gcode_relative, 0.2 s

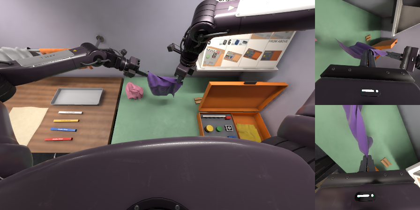R 481 -159 285, 5 8 -100, 80 -59 0, 2. L 559 6 264, -2 -83 -56, -15 -55 82, 2. Base. Head -6 62. Camera 121 -6 712, 47 -5 -88, -10 -99 0

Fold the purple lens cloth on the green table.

T1 G91 G1 X-0.3 Y-5.7 Z-3.6 A-0.1 B0.1 C2.9 S4.3
T2 G91 G1 X5.1 Y-6.0 Z4.2 A4.6 B4.4 C0.8 S0.0
